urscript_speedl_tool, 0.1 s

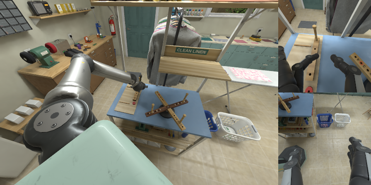R 597 436 -274, 22 73 64, 97 -11 -21, 126, tips 0 -75 145, 23 74 147, 0 74 147, -23 74 147. L 25 601 674, 16 65 75, 98 1 -22, 31, tips 0 25 145, 23 -102 129, 0 -23 147, -23 -103 129. Base. Head 42 46. Camera 1617, 0 72 70, 100 0 0

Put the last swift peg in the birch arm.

speedl(in_tool([0.000, 0.000, 0.000, 0.00, 0.00, 0.00]), a=5) # right
rq_move(0) # right
set_thumb([0.000, 0.000, 0.000]) # right
set_index([0.000, 0.000, 0.000]) # right
set_middle([0.000, 0.000, 0.000]) # right
set_ring([0.000, 0.000, 0.000]) # right
speedl(in_tool([0.059, -0.104, 0.199, 0.10, 0.03, -0.12]), a=5) # left
rq_move(193) # left
set_thumb([0.000, 0.000, 0.000]) # left
set_index([0.000, 0.000, 0.000]) # left
set_middle([0.000, 0.000, 0.000]) # left
set_ring([0.000, 0.000, 0.000]) # left
set_base([0.000, 0.000, 0.00])
set_head([0.00, 0.00])
